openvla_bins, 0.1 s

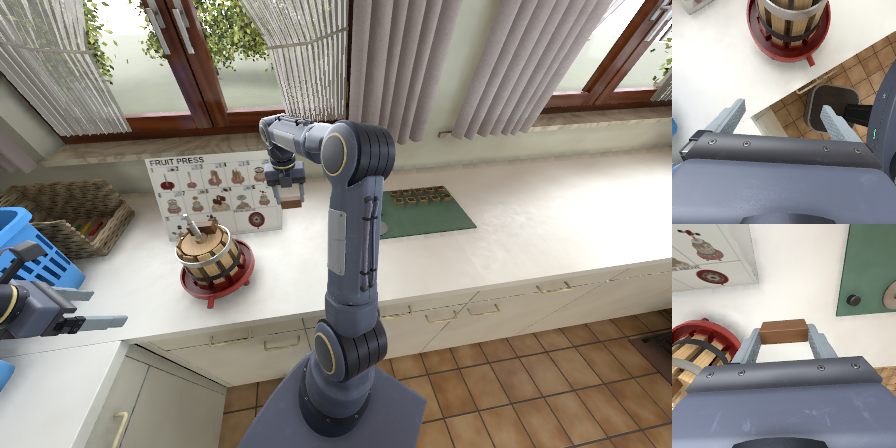R -148 -81 726, 0 70 72, 99 -11 11, 65. L -478 170 454, 19 36 91, 90 32 -31, 110. Base. Head -59 46. Camera 663, 0 -69 -72

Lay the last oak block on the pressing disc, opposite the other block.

111 136 114 128 128 128 127 128 128 128 128 128 128 255 128 128 128 128 128
